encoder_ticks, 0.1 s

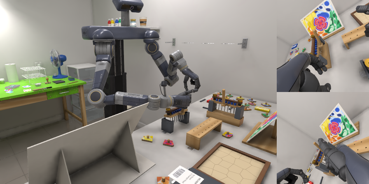R joints 44 36 -84 80 129 -29 -1, 503 66 187, -20 98 1, 98 20 -9, 0, tips 65 95 80, 23 44 58, 5 44 58, -12 39 49, -29 40 54. L joints 46 35 -66 123 8 -107 45, 441 193 178, 0 0 -100, -96 -29 0, 31, tips 15 -24 124, 24 -70 126, 6 -70 125, -10 -40 66, -22 -39 59. Torso joints 613. Base. Camera 1007 -827 509, -69 66 -29, 70 72 -1
2544,2461,1087,2961,3517,1723,2041,0,65,95,80,23,44,58,5,44,58,-12,39,49,-29,40,54,2575,2443,1299,3444,2145,829,2565,31,15,-24,124,24,-70,126,6,-70,125,-10,-40,66,-22,-39,59,613,0,0,2048

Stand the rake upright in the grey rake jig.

2541,2457,1089,2954,3514,1722,2038,0,65,95,80,23,46,56,5,46,55,-12,41,48,-29,41,54,2575,2443,1299,3444,2144,828,2564,30,15,-24,124,24,-70,126,6,-69,125,-10,-40,66,-21,-39,59,613,0,0,2048
